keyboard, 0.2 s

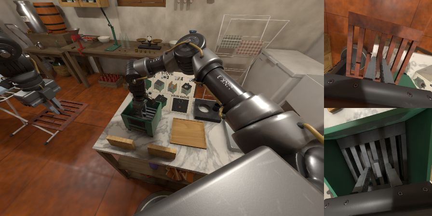R -118 505 449, 0 100 0, -31 0 -95, 40. L -451 343 319, 0 100 0, 22 0 97, 12. Base. Head -23 46. Camera 635, 0 72 70, 100 0 0

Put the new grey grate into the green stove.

R> a2 r36 s2 L> x12
